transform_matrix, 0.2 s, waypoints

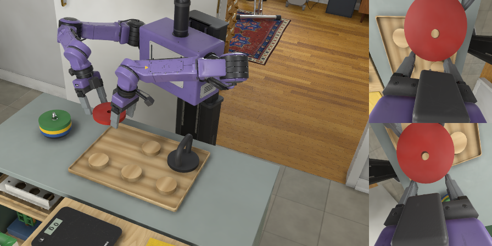R 487 -14 150, -5 33 -94, 99 14 0, 72. L 468 109 150, 2 -19 -98, -99 -14 1, 74. Base. Camera 1249 1037 1040, -62 -51 -60, -67 74 6
right matrix: -0.130 0.990 -0.051 0.487 0.934 0.139 0.329 -0.014 0.332 -0.005 -0.943 0.150; gripper: 0.072
left matrix: 0.142 -0.990 0.021 0.468 -0.971 -0.144 -0.191 0.109 0.192 0.007 -0.981 0.150; gripper: 0.074
base: 0.000 0.000 0.000

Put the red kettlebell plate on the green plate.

right matrix: -0.134 0.989 -0.057 0.516 0.925 0.146 0.351 -0.069 0.356 -0.005 -0.934 0.152; gripper: 0.070
left matrix: 0.137 -0.990 0.043 0.501 -0.944 -0.143 -0.297 0.039 0.300 0.000 -0.954 0.153; gripper: 0.069
